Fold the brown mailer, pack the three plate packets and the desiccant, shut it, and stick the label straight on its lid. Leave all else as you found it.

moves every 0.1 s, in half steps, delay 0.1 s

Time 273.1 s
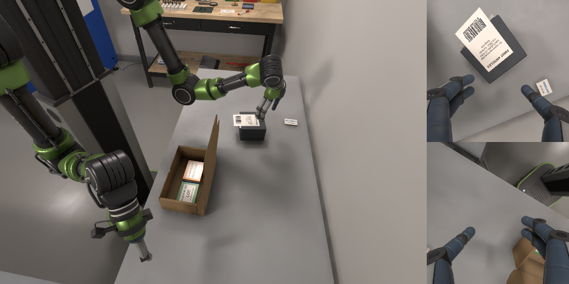C548 R451651297500600500458500591078t500452645i512548647m488547647e380638354 L557653425494600500569504573079t500549645i512452647m488452646e473631437

L619546545501452496500
L612554554503450496500
L603558561503452494500
L592562566503452492500
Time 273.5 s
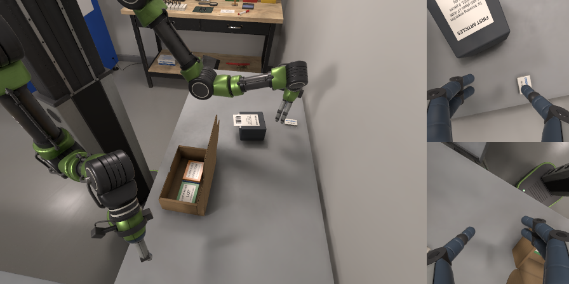C548 R451651297500600500458500591078t500452645i512548647m488547647e380638354 L577661432495600499547503588079t500549645i512452647m488452646e489623436

L578562570503456492500
L559552563501464492500
L539538549501474494500
L520522530501484496500
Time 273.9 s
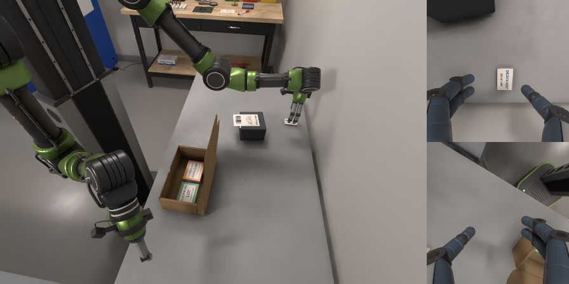C548 R451651297500600500458500591078t500452645i512548647m488547647e380638354 L591670442498600500524501597079t500549645i512452647m488452646e502613438

hold
L501502504
hold
hold
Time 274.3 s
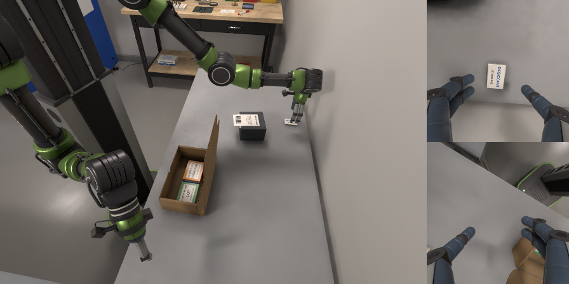C548 R451651297500600500458500591078t500452645i512548647m488547647e380638354 L594673446500600500517500599079t500549645i512452647m488452646e505610439

L496514499t500495500i500504500m500505500
L496530497t500494500i500505500m500506500
L495550495i500505500
L495560495t500495500i500505500m500505500
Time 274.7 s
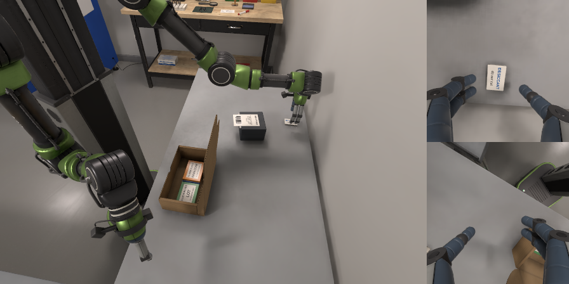C548 R451651297500600500458500591078t500452645i512548647m488547647e380638354 L593676446500600501517500599071t500544645i512456647m488457646e505610439

L496556497t500497500i500502500m500502500
L496544499t500489499i500508500m500508500
L498524498t500497500i500502500m500502500
Lt500501500i500501500
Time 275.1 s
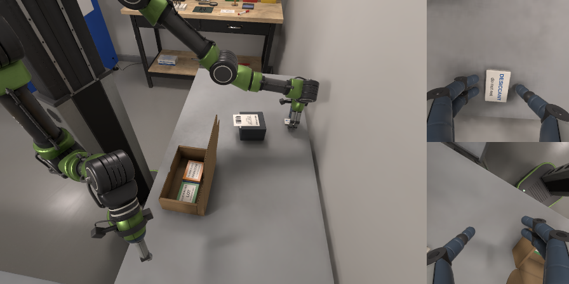C548 R451651297500600500458500591078t500452645i512548647m488547647e380638354 L593684445500600500517500599058t500537645i512461646m488462646e507608439

hold
L496508501500498500500m500498501
hold
hold
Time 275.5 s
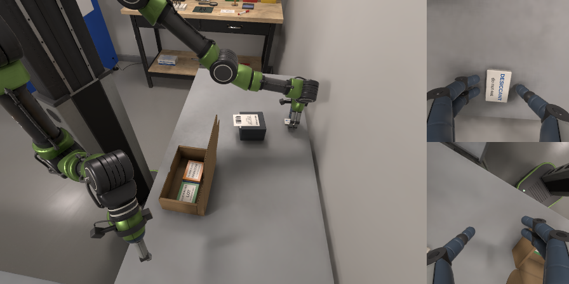C548 R450651297500600500458500591078t500452645i512548647m488547647e380638354 L593685445500600500517500599060t500539645i512461646m488462646e508608439

Lt500492501i500508501m500508501
Lt500488500i500512500m500512500
Lt500488500i500512500m500512500
Lt500488500i500512500m500512500
L494510503
